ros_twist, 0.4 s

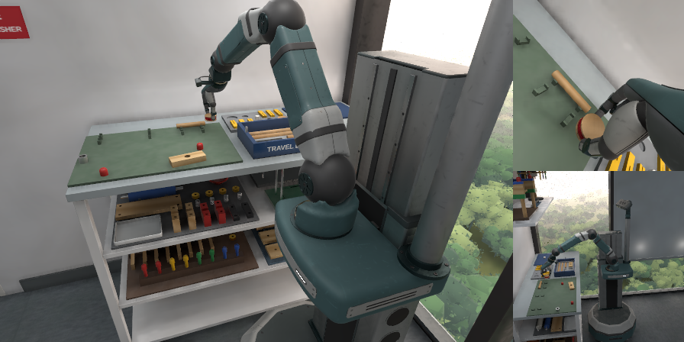R 190 -629 78, 1 2 -100, 16 -99 -2, 25, tips 15 19 124, 15 73 125, 6 45 63. Base. Camera 371 484 460, -27 -83 -49, -95 31 1

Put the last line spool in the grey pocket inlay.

twist: {linear: {x: -0.160, y: -0.181, z: -0.001}, angular: {x: 0.01, y: -0.01, z: -0.28}}
gripper: {position: 0.010}
thumb: {thumb_x: 0.000, thumb_y: 0.000, thumb_z: 0.000}
index: {index_x: 0.000, index_y: 0.000, index_z: 0.000}
middle: {middle_x: 0.000, middle_y: 0.000, middle_z: 0.000}
cmd_vel: {linear: {x: 0.000, y: 0.000}, angular: {z: 0.000}}
